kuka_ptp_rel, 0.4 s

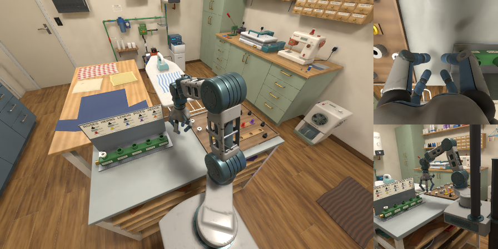R joints 36 -43 10 112 0 57 -38, 535 -50 108, 0 0 -100, 70 72 0, 41, tips 0 -30 158, 30 0 157, 0 30 157, -30 0 157. Torso joints 590. Base. Head -23 46. Camera 14 131 704, 64 -27 -72, -39 -92 0

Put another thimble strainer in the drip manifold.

PTP_REL {A1 7.31, A2 5.27, A3 2.55, A4 -3.03, A5 -0.09, A6 0.46, A7 -12.50}
